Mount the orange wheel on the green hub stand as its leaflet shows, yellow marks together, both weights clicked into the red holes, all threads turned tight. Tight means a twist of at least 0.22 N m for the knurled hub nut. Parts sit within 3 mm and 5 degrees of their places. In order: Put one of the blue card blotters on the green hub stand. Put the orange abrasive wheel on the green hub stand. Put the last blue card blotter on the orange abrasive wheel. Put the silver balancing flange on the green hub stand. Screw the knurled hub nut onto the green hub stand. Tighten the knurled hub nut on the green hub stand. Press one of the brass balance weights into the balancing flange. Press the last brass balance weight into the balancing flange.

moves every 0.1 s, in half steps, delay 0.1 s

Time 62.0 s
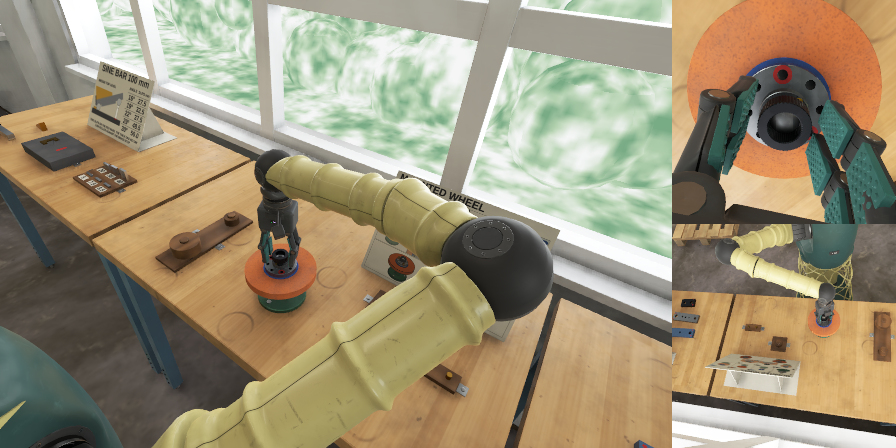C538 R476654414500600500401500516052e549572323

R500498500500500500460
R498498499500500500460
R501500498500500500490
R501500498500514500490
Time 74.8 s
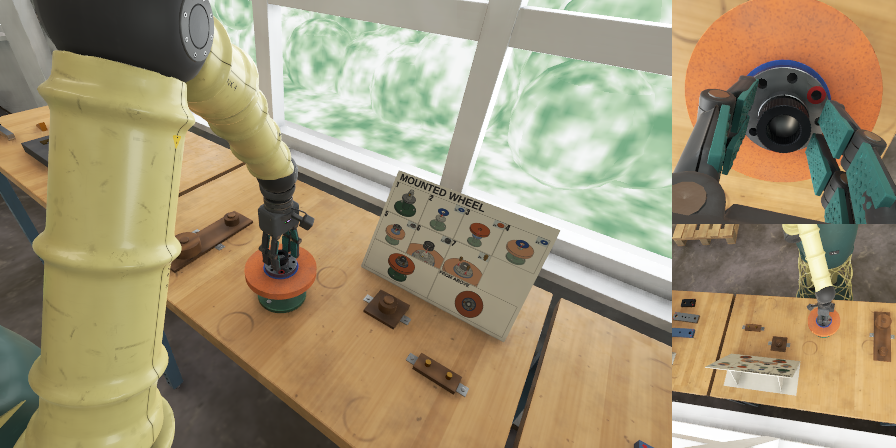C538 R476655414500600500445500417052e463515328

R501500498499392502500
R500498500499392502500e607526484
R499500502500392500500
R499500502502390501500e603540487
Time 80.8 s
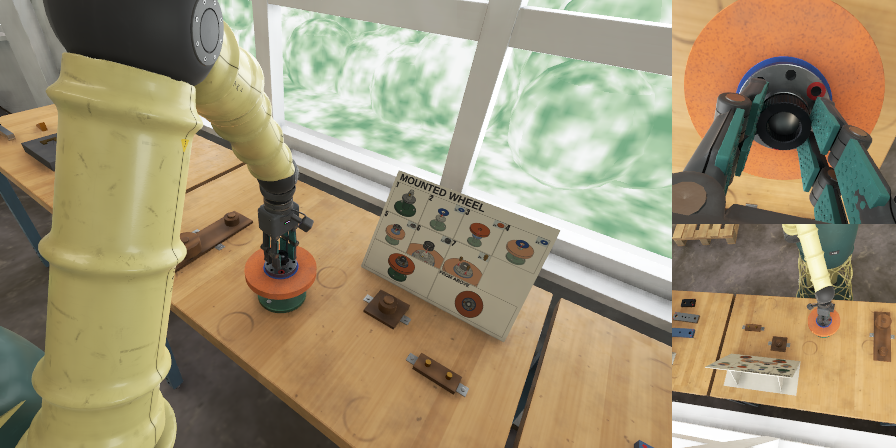C538 R475655414499600501426500433037e465515327

R504500498497614498500e388504529
R504500498497610498500
R504500498498578496500
R504500498499534497500
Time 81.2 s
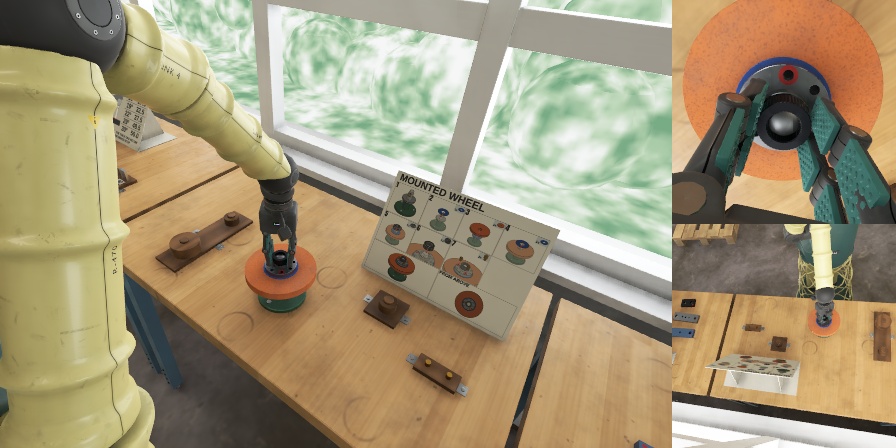C538 R475655414499600501400499507037e443516332

hold
hold
R504500498499502497515
hold
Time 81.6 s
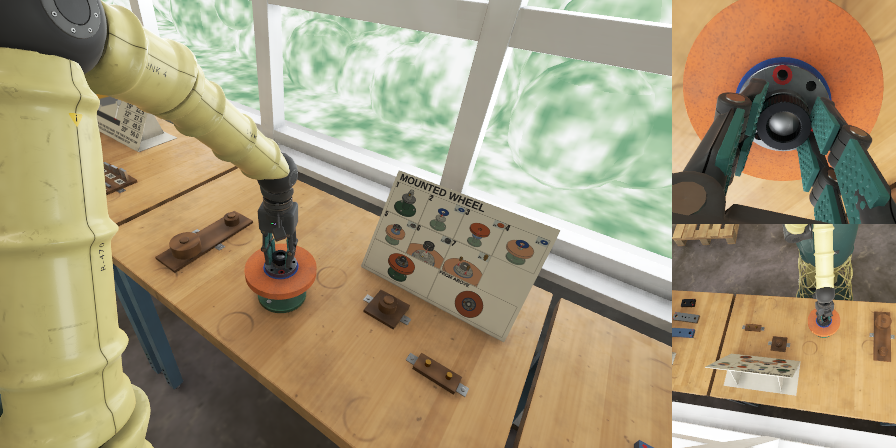C538 R475655414499600501401499515037e438516334

R504500498
hold
R500500500500486500500
R497500501500446500500e556492486
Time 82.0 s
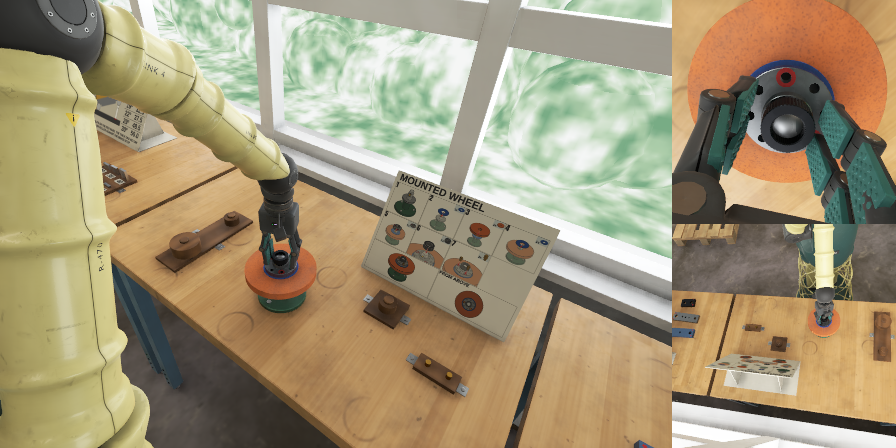C538 R476655414500600500401500514052e437517334

R499500502500408500500
R502500501500394500500e600494475
R501500498500394500500
R498498499500394500500e605504476
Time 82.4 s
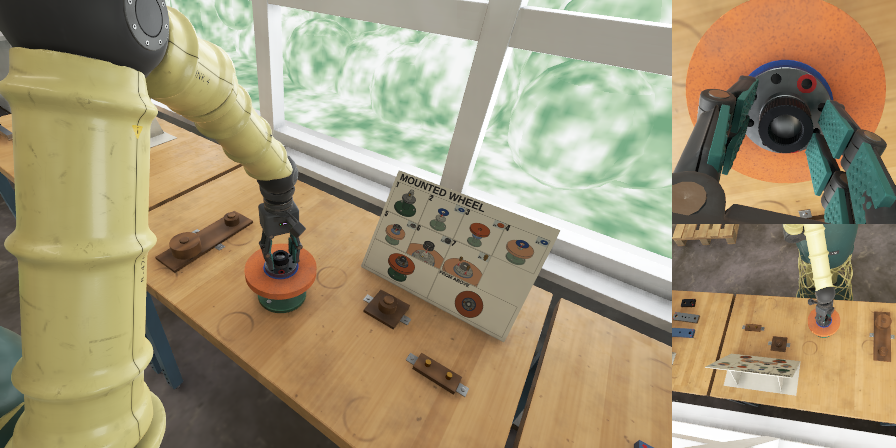C538 R476655414500600500414500449052e453515330

R498498499499394502500
R500500500499394502500
R500502500500396500500e602520484
R499500502500394500500
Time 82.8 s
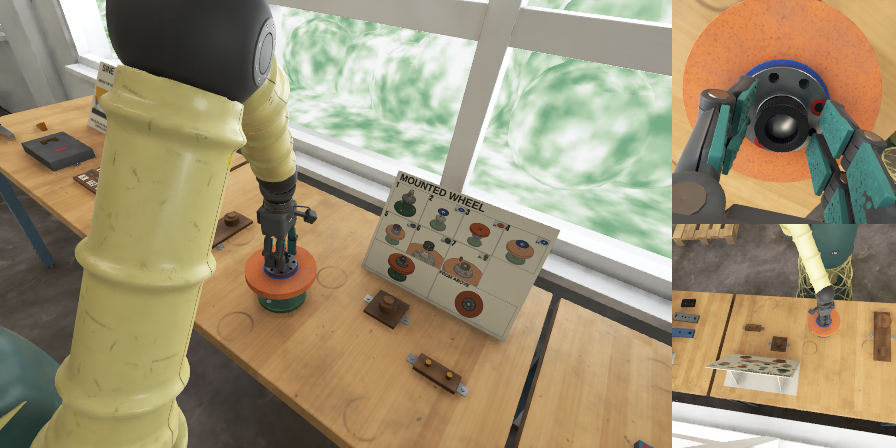C538 R476655414500600500478500403052e475517325

R500500500500394500500
R500500500500394500500e598538486
R498500499499396502500
R498500499499394502500
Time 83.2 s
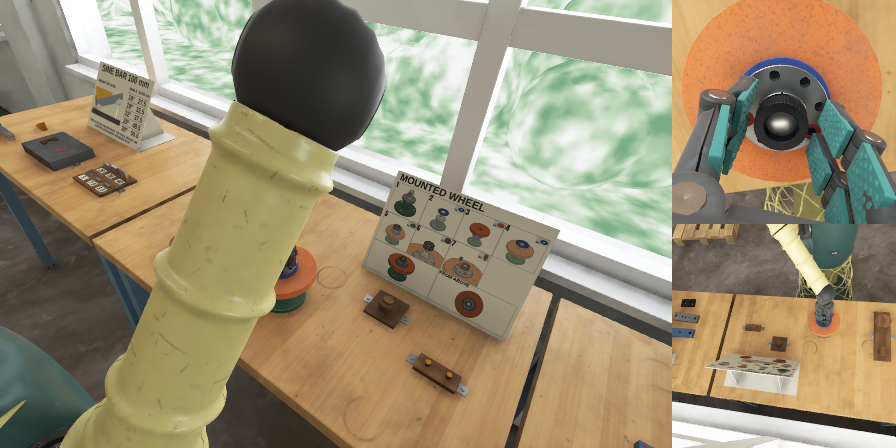C538 R476655414500600500555500416052e497523322

R499500502500392500500e587550493
R497500501500394500500
R500500500500396500500e578554497
R500500500500394500500
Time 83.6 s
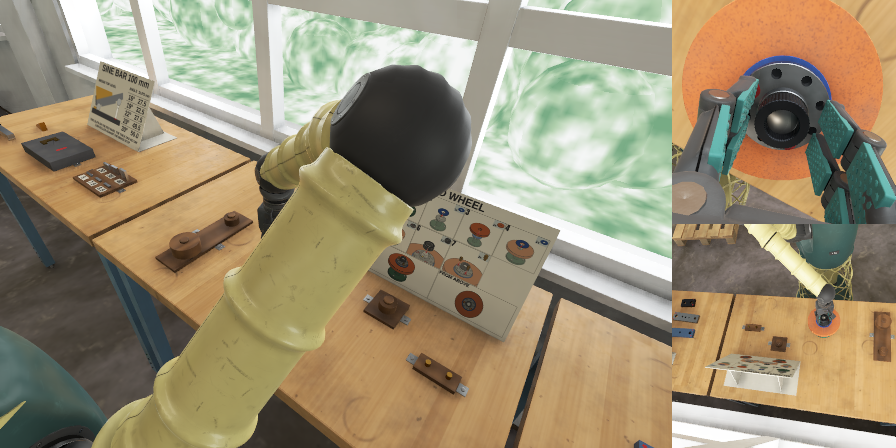C538 R476655414500600500598500482052e516534321

R498500499500392500500e567556499
R497500501500394500500
R497500501499392502500
R500500500499394502500e548554502
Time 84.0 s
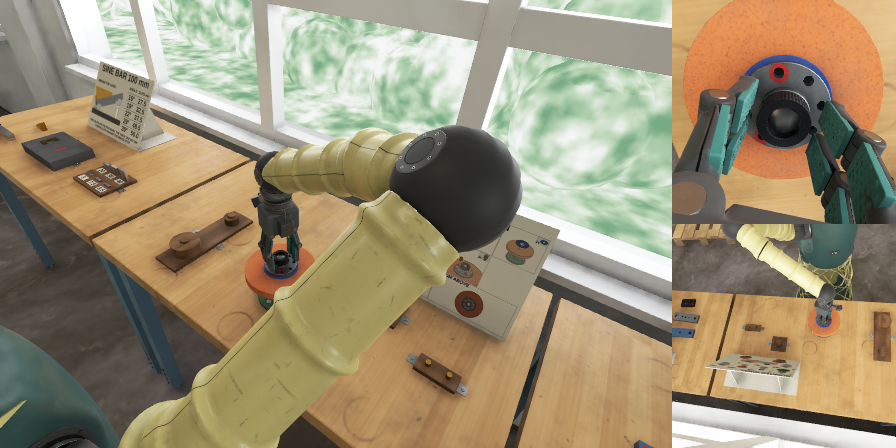C538 R476655414501600500580500560052e530546321

R500500500502394501500
R500502500502394501500e541550502
R497500501500392500500
R497500501500392500500e532546506
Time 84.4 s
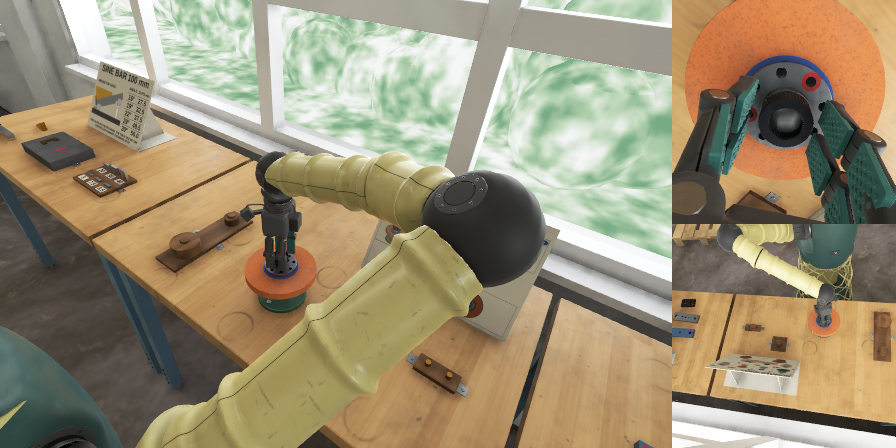C538 R476655414500600500513500599052e540557321

R497500501500406500500
R500500500500448500500
hold
R498500499
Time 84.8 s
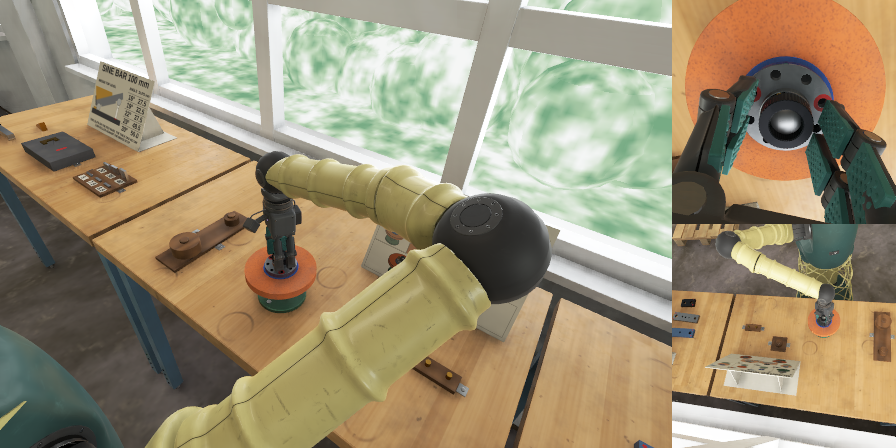C538 R476655414500600500459500591052e545564322

hold
hold
R500500500500500500460
R498498499500500500460
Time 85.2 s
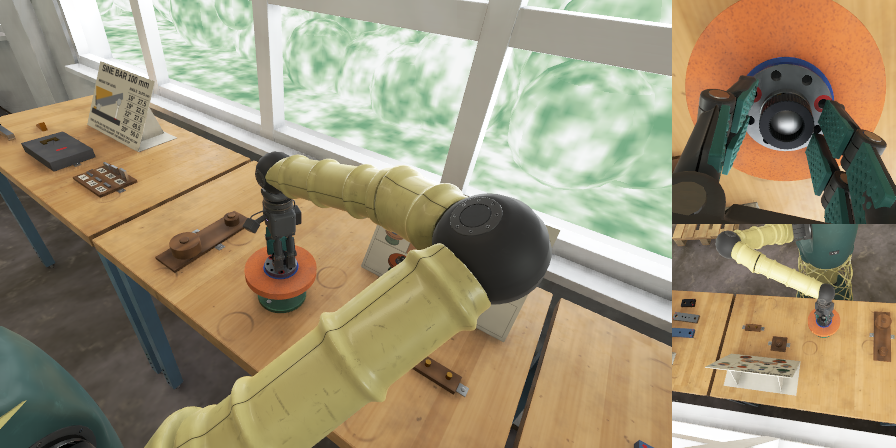C538 R476655414500600500460500591052e545564322

R498498499500500500460
R501500498500500500490
R501500498500502500490
R501500498500532500490e494492499
R501500498500574500500
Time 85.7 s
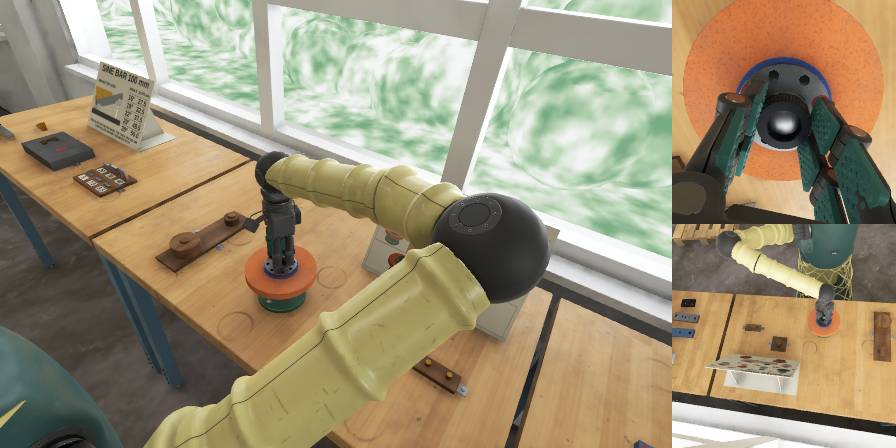C538 R476655414500600500460500592037e545564322

R501500498498600499500e474462496
R501500498498608499500
R501500498498612499500e464452497
R501500498498614499500
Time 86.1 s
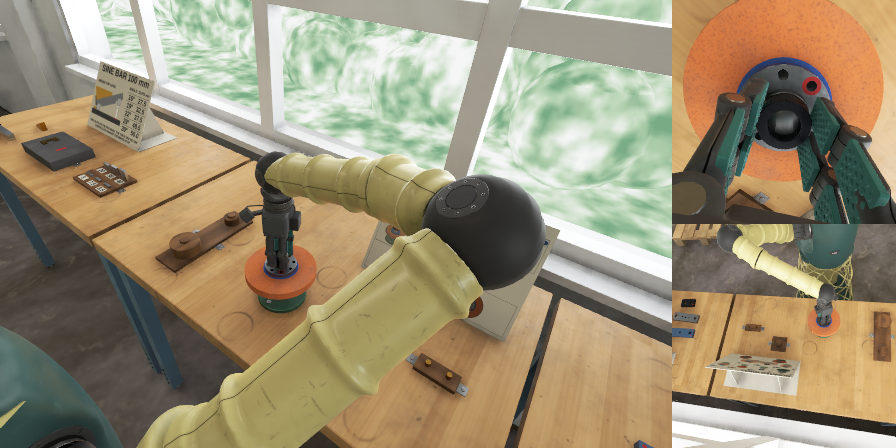C538 R476655414500600501524500597036e540557321

R501500498498612499500e453448499
R501500498498612499500
R501500498497612501500e443446500
R501500498497612501500
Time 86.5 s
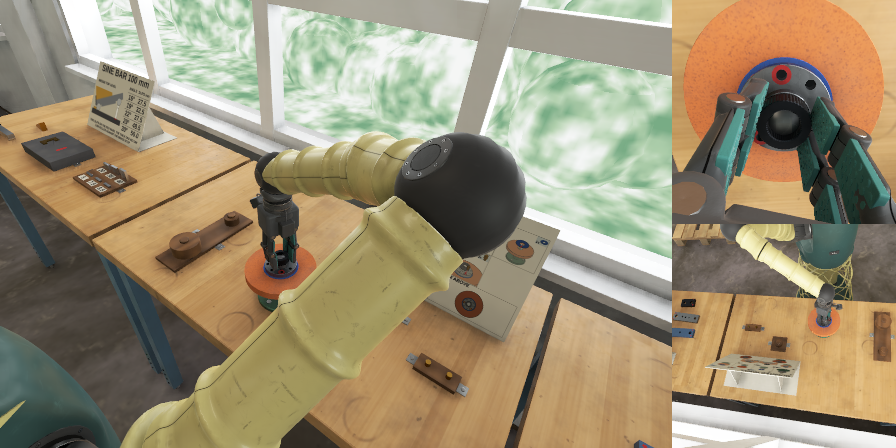C538 R475655414500600501588500547036e530546320

R501500498497612501500e432444502
R501500498498612499500e429446505
R503500499498614499500
R503500499498612499500e413448507
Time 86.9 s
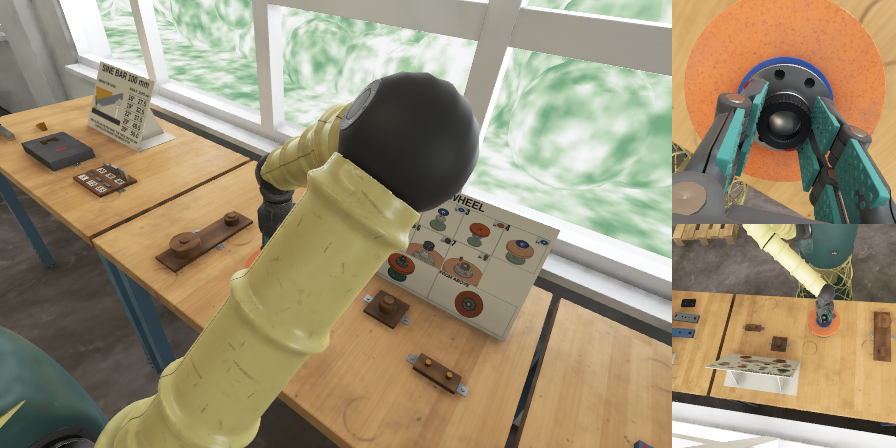C538 R475655414499600500594501465036e516534321

R503500499498612499500
R503500499498610499500e402454509
R504500498499612497500
R504500498498614496500e391460516
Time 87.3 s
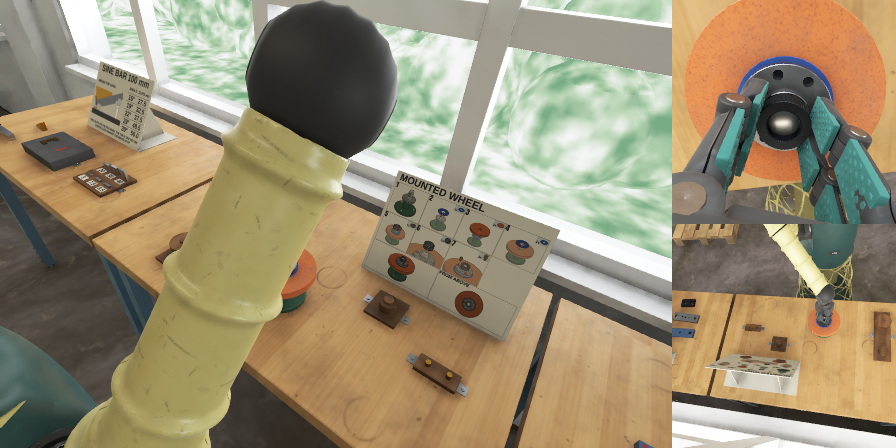C538 R475655414499600500538501407036e497524322

R504500498498612496500
R504500498497614498500
R504500498497614498500e387482522
R504500498498614496500
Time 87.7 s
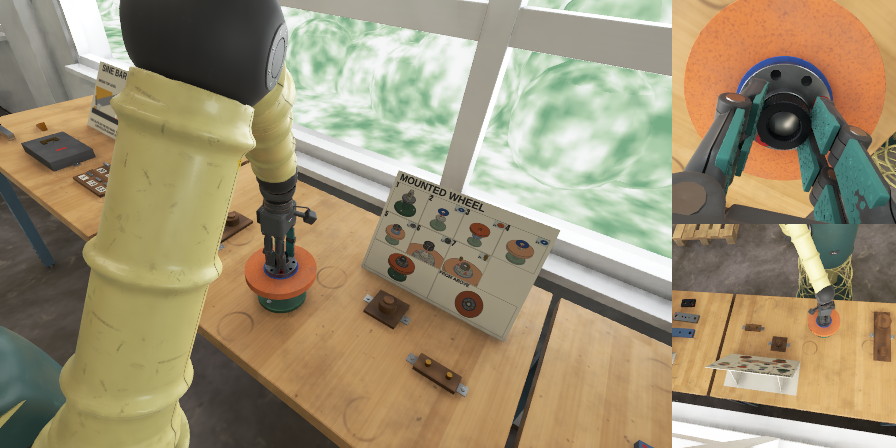C538 R475655414499600501457500410037e475517326

R504500498499614497500e385492525
R504500498499616497500
R504500498499586497500
R504500498498542496490
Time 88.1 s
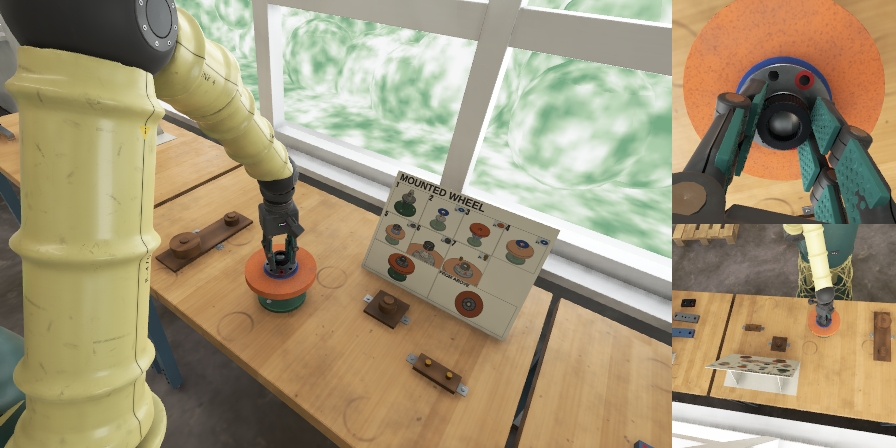C538 R475655414499600501404499471037e453515330

R504500498498514499490
R504500498498504499490
Re497502501
hold
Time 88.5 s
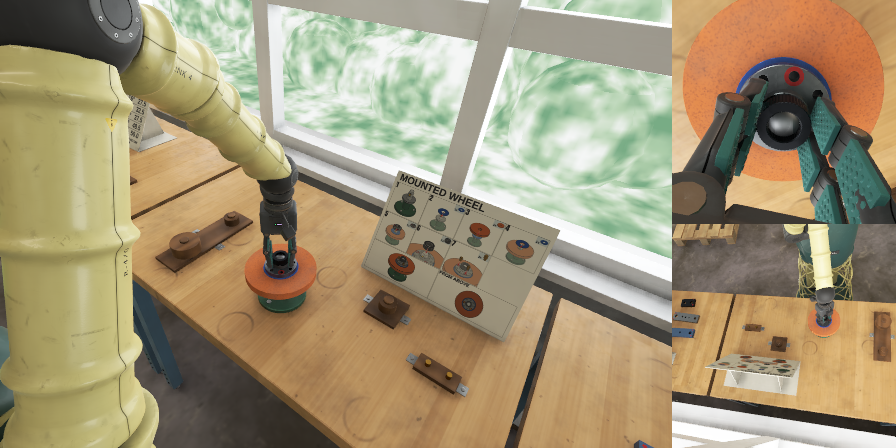C538 R475655414499600500401499488037e447515332

hold
R504500498499504497500
R504500498499518497500
R504500498499532497500
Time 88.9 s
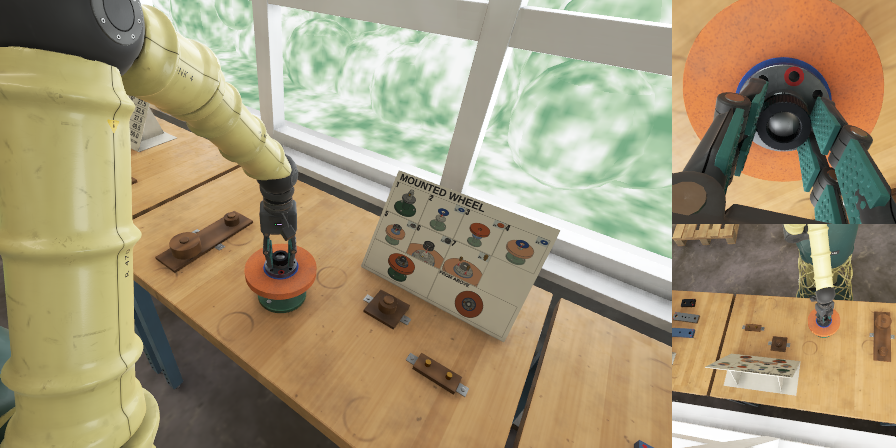C538 R475655414499600500401499488037e448515331

R504500498499528497500
hold
hold
R505500496500518500500
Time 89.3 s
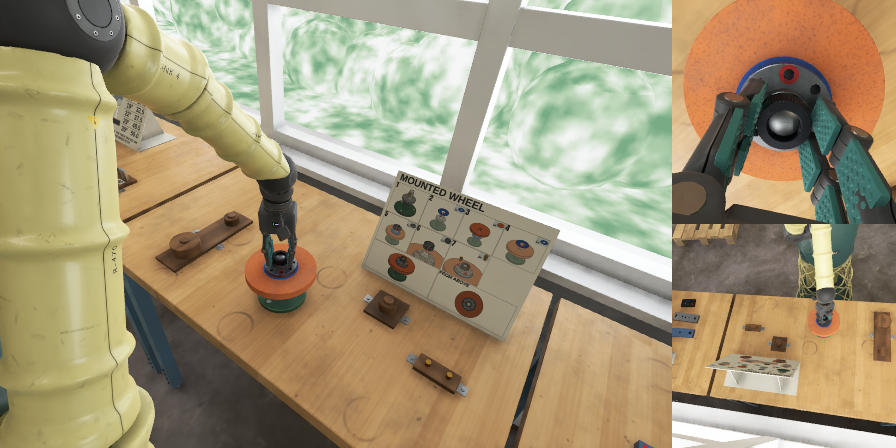C538 R475655414500600500400500503038e443516333

R504500498498530499500e477504507
R504500498499522497500
hold
hold
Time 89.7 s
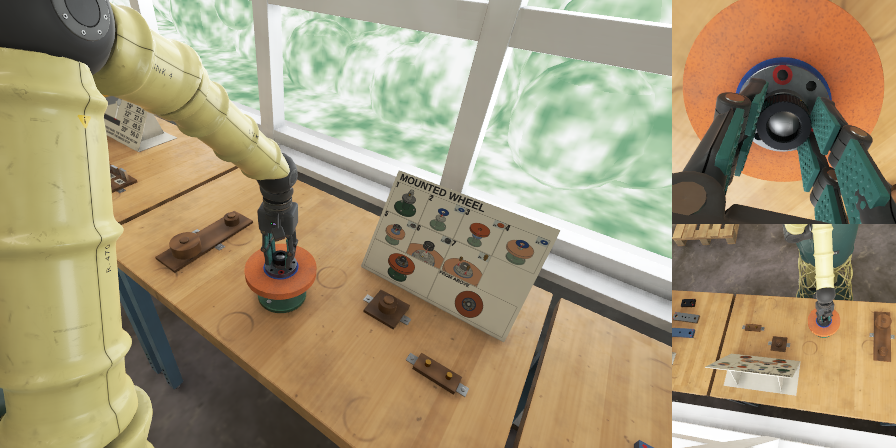C538 R475655414500600500402500517037e440516333

R504500498498502499515
hold
hold
R500500500
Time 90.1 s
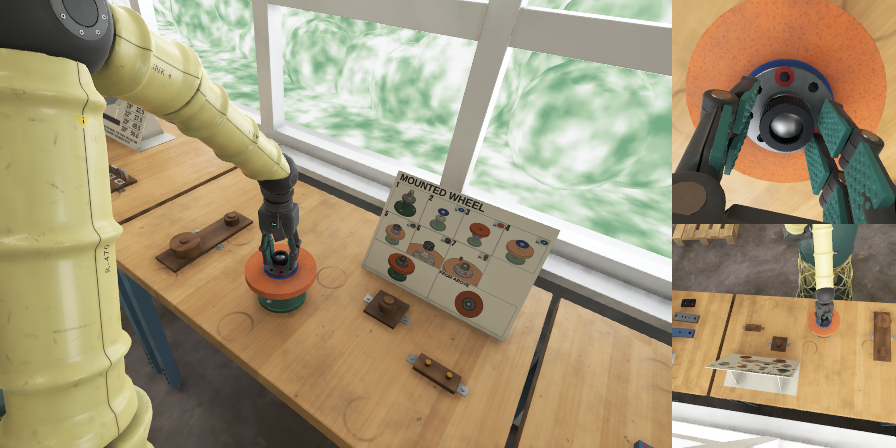C538 R476655414500600500402500518052e440516333

R497500501500492500500
R497500501500454500500
R500500500500416500500
R503500499500398500500e598492476
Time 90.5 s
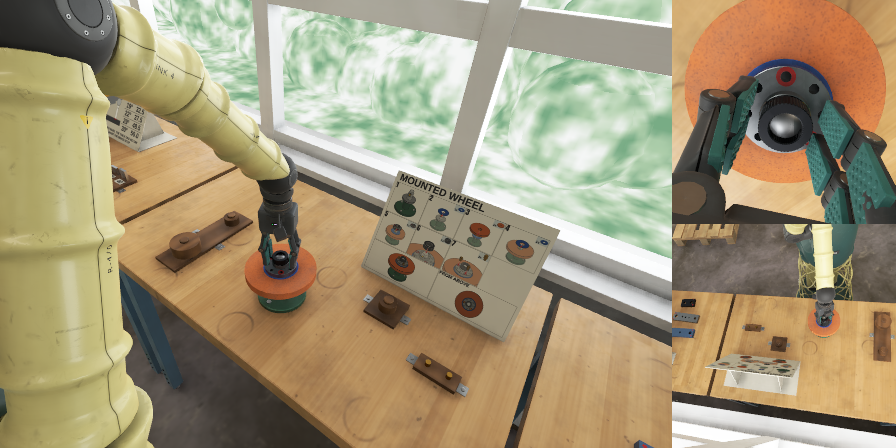C538 R475655414500600500400500504052e443516333

R503500499500396500500
R500498500499394502500
R497498501499396502500e605508479
R498500499500396500500
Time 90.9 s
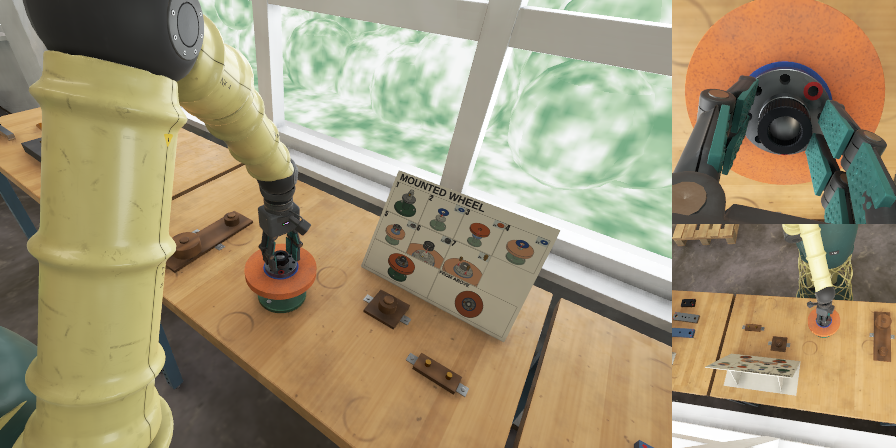C538 R476655414500600500427500432052e463515328

R501502498502402501500
R499500502500438500500e563514490
R499498502500480500500
R497500501
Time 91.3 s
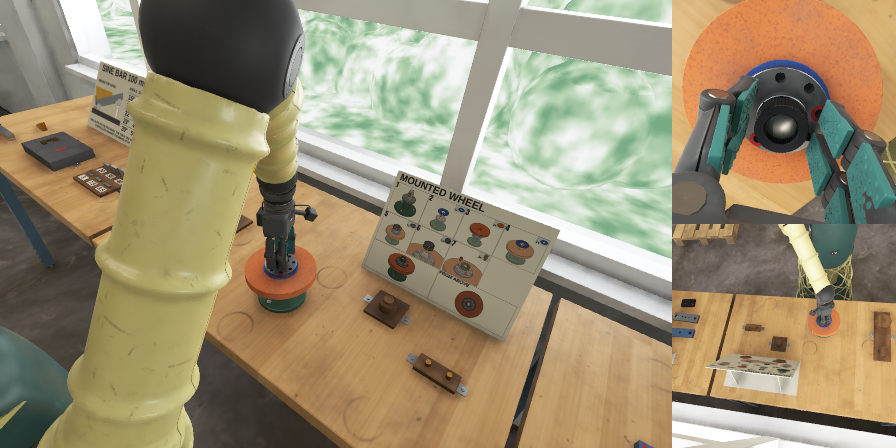C538 R476655414500600500484500401052e482518324

hold
hold
hold
R500500500500500500460
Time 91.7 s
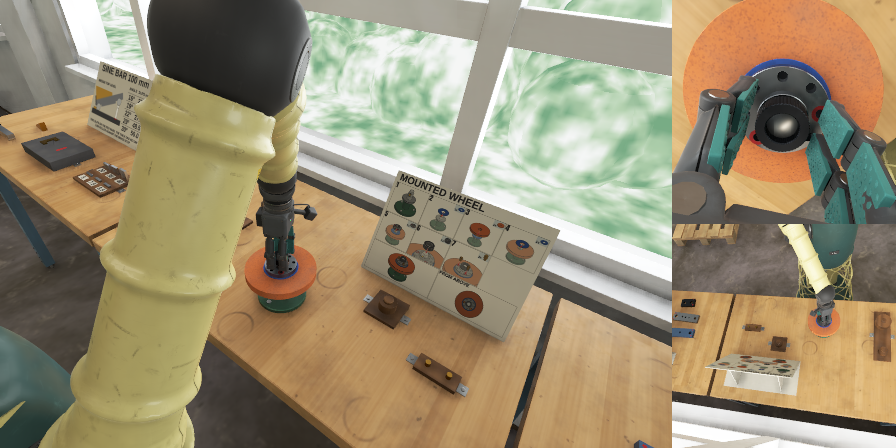C538 R476655414500600500485500401052e483518324

R498498499500500500460
R498498499500500500460
R498500499500500500490
R498500499500508500490
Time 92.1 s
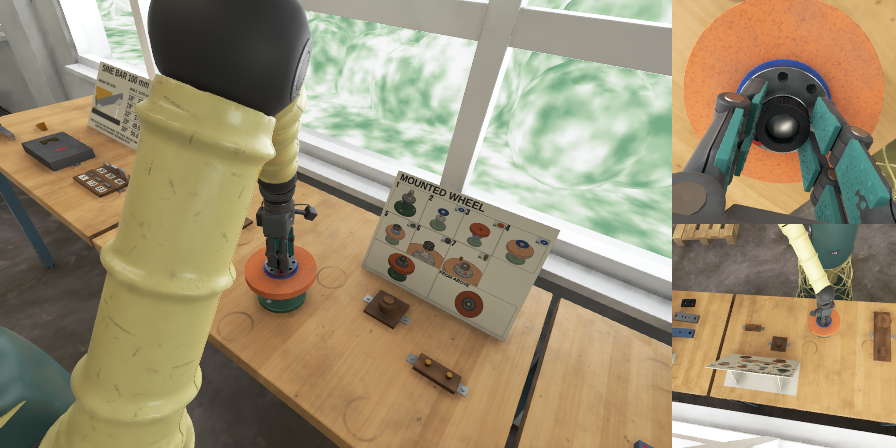C538 R476655414500600500485500401037e483518324

R498500499500524500490
R500500500500526500500
R503500499498516499500
hold
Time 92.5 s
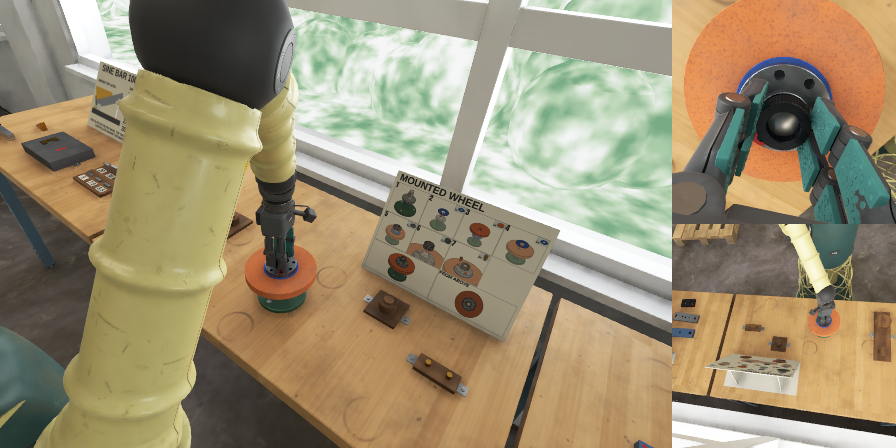C538 R475655414500600500473500404037e479518325

R504500498500502500500
hold
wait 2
R503500499500518500500
R504500498500532500500
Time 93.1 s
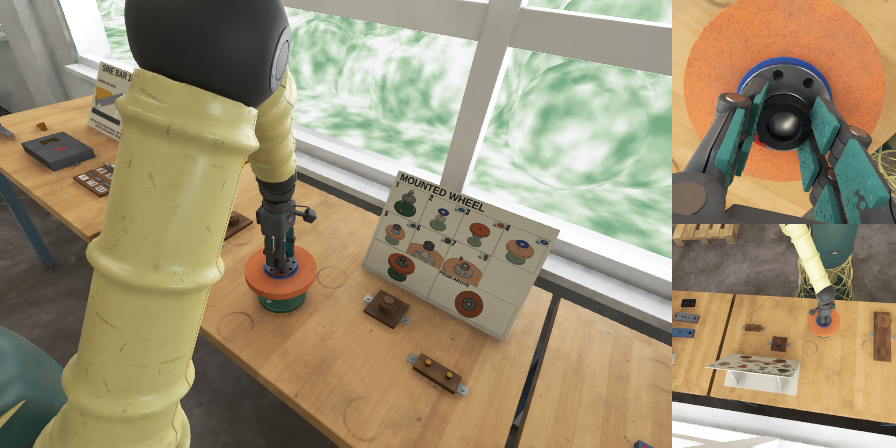C538 R475655414500600500471500404036e479518325

R501500498499526497500
hold
hold
R504500498500504500515
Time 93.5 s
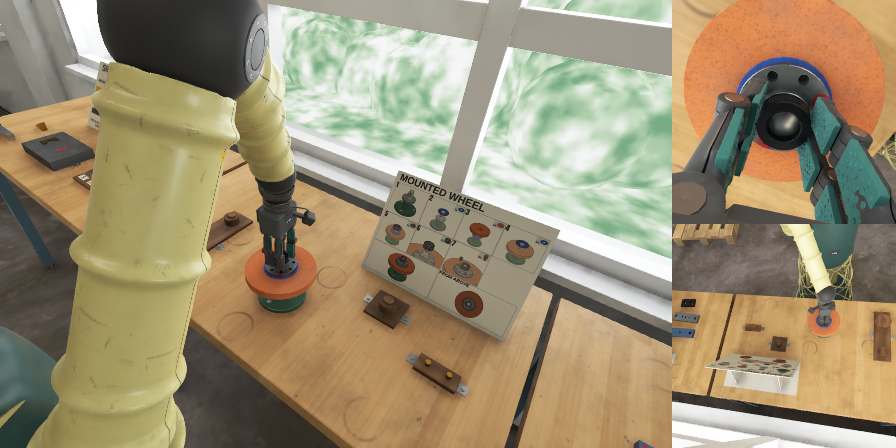C538 R475655414500600500458500409037e474517326

hold
hold
hold
R497496501
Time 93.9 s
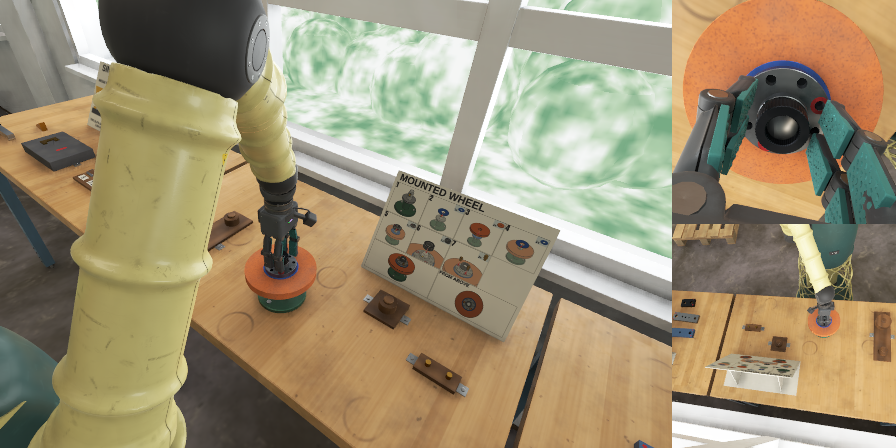C538 R476655414500600500457500410052e474517326

R500482500500500500500
R503468499500498500500e508492479
R510468495500496500500e516494475
R519476488500494500500
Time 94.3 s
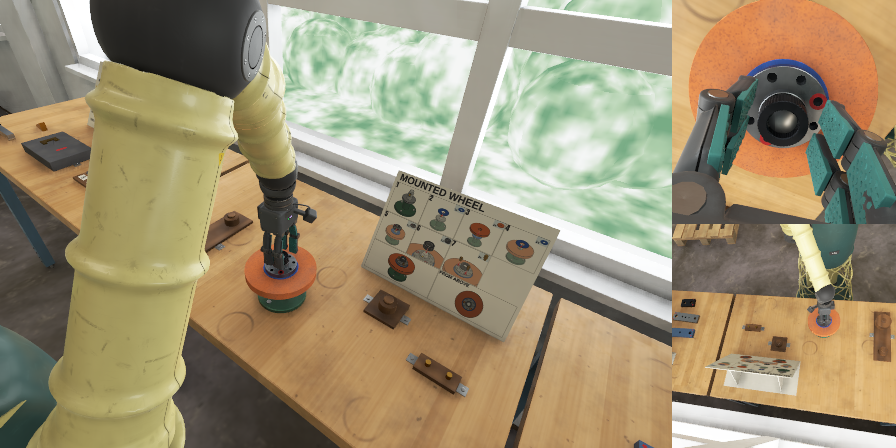C538 R476652414500600500457500410052e474515323

R532484482500490500500
R544488478500486500500
R559494471500480500500
R570500464498474499500e568508460
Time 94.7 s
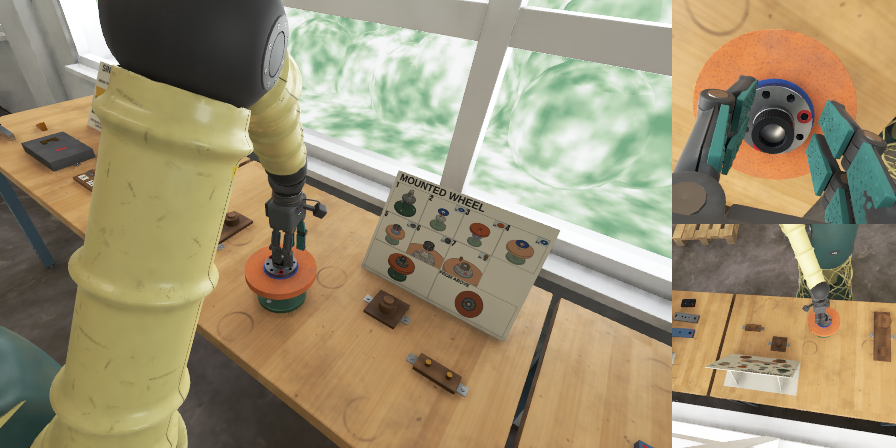C538 R483648410500600500464500407052e480515317

R581506457498466499500
R588508454500460500500
R592510451500454500500e589528440
R592514451500452500500e592534440
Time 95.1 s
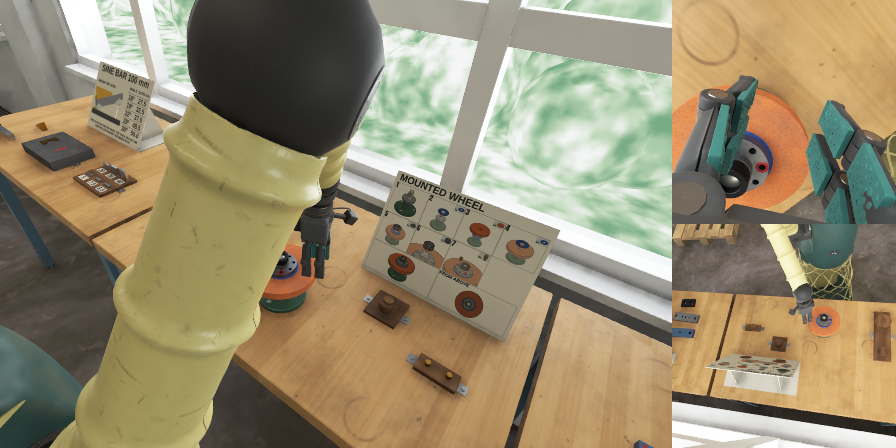C538 R500649401499600500488500401052e497518307

R594518452498450499500e590538439
R594520452499448497500e587544436
R594522452499448497500e583548436
R592522451498450499500e578550436
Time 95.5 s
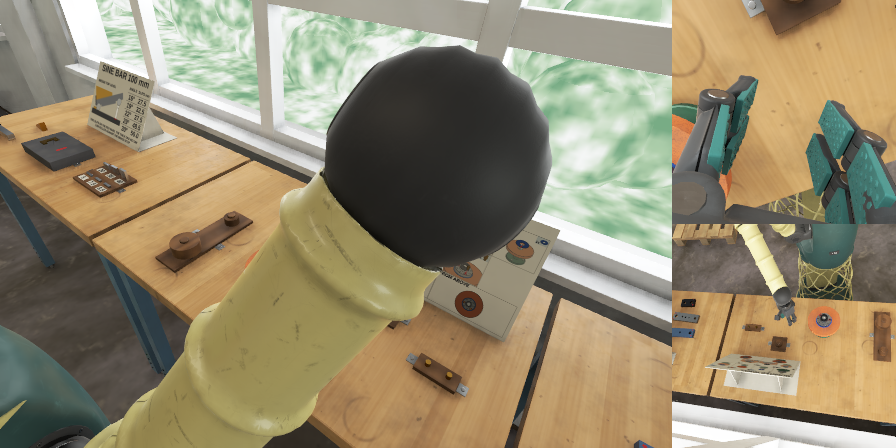C538 R521652391499600500526500403052e518527292

R591524453498450499500e573554437
R591528453501450498500e568556436
R590530455501452498500e562556439
R587532455499456497500e555556447
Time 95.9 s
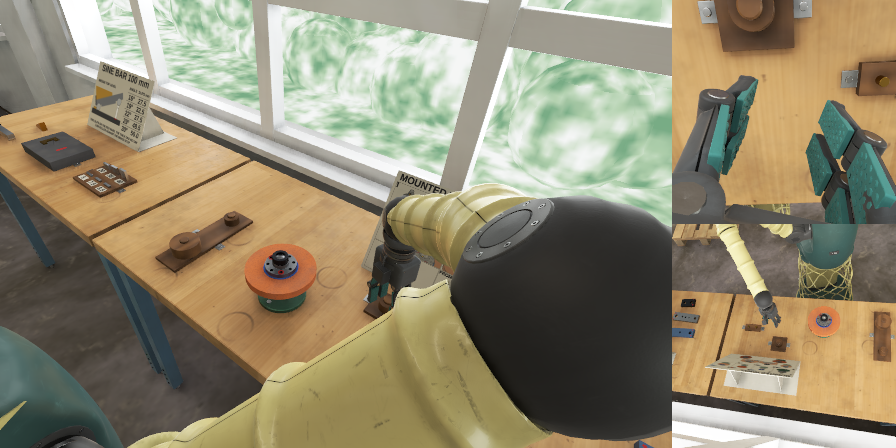C538 R541658381499600500560501420052e535539277

R580536458499462497500e547556451
R571536462498470499500e539550461
R558536468498476499500e530540474
R545534477499482497500e522530483
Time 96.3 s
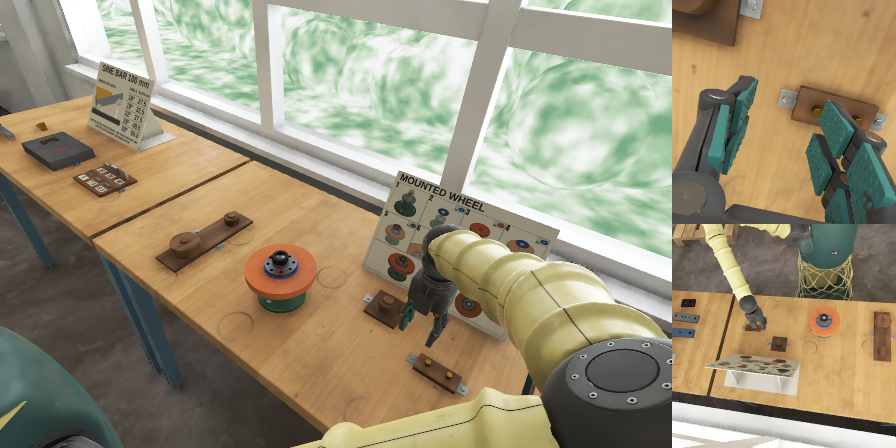C538 R558666371499600500581501441052e546552266

R527532486499488497500e516522493
R514526492499492497500
R507514497
R501502498500500500500
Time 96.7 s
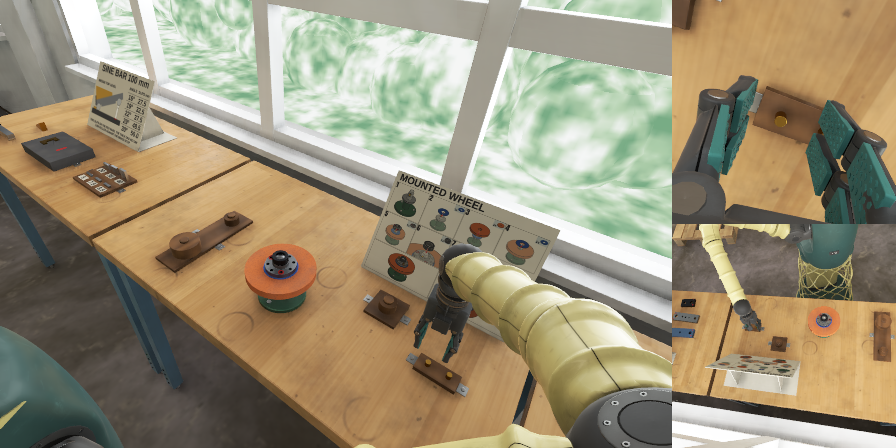C538 R566673368500600500587500450052e550557264

hold
hold
R497518501500500500476
R496536502
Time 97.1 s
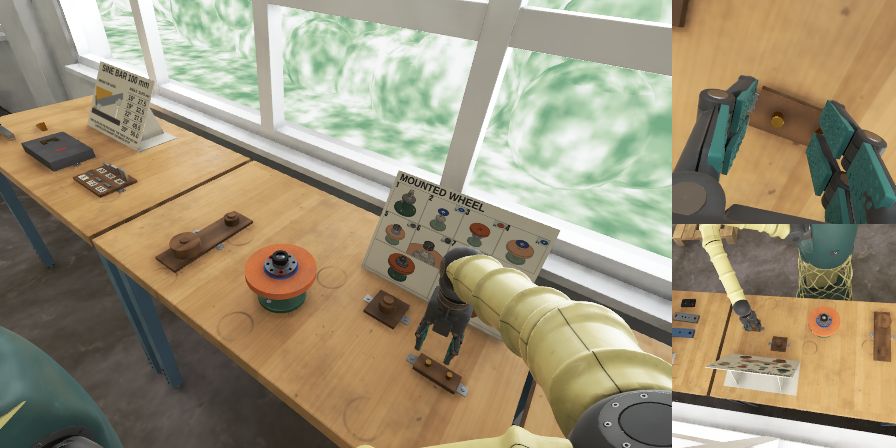C538 R566674367500600500587500450052e550558264

R497544501e511516516
R500538500e511516512
R498520499e507508507
R497504501e502502501
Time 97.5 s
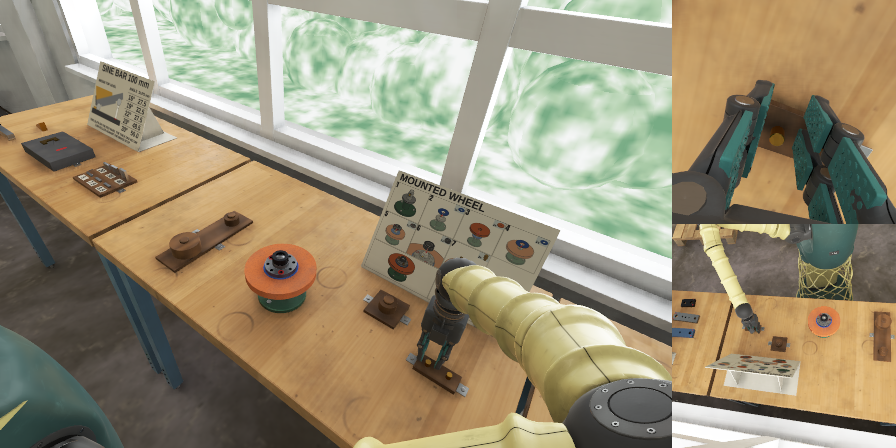C538 R566682367500600500587500450028e552560267

hold
hold
R498500499500500500472
hold
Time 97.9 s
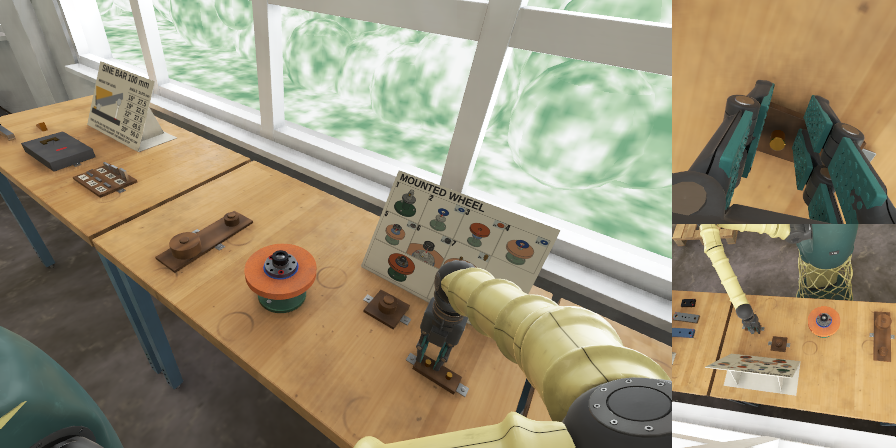C538 R566683368500600500587500450028e552561267

hold
hold
R499496502
R499482502
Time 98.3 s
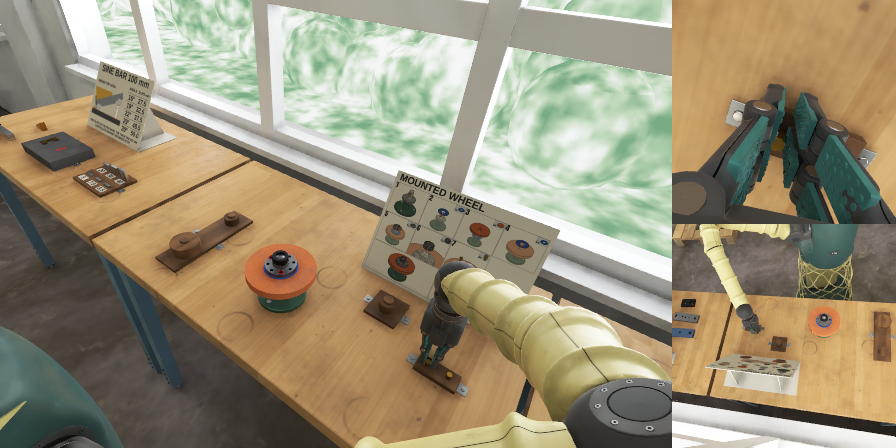C538 R565683367500600500587500450011e552561267

R493468503500498500500
R483464508500496500500e492488495
R473468514498492499500e493488500
R461468521498488499500
